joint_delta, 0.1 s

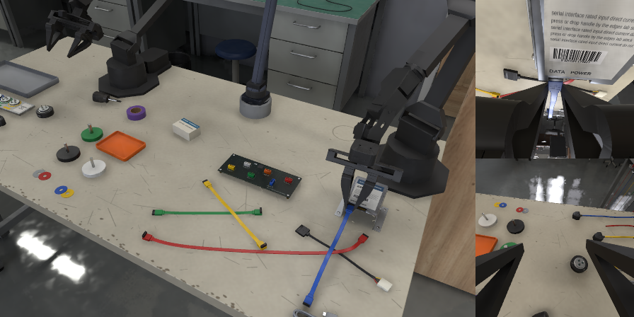R joints -12 -61 151 19 40 148, 287 -476 202, 79 4 -61, 14 -98 11, 66. L joints 25 -22 150 -32 27 52, 331 396 71, 52 2 -85, -2 100 1, 13. Camera 948 469 659, -68 -38 -63, -49 87 1

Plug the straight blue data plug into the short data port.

L499500500503499496490
